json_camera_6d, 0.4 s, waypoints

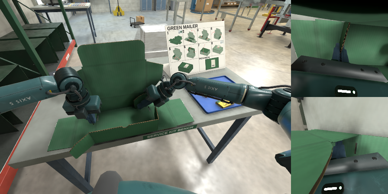R -23 42 583, -73 50 47, 64 25 73, 0. L -216 93 520, 1 67 75, 100 -6 5, 2. Base. Camera 1247, 0 -75 -66
{"right": {"position": [-0.023, 0.042, 0.583], "rotation": [-0.244, -0.830, 0.501, 0.636, 0.254, 0.729], "gripper": 0.000}, "left": {"position": [-0.216, 0.093, 0.520], "rotation": [-0.076, -0.744, 0.664, 0.997, -0.061, 0.046], "gripper": 0.002}, "base": [0.000, 0.000, 0.000]}

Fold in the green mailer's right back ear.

{"right": {"position": [-0.037, 0.034, 0.593], "rotation": [-0.238, -0.832, 0.501, 0.636, 0.256, 0.728], "gripper": 0.000}, "left": {"position": [-0.217, 0.099, 0.524], "rotation": [-0.073, -0.736, 0.673, 0.997, -0.059, 0.043], "gripper": 0.003}, "base": [0.000, 0.000, 0.000]}
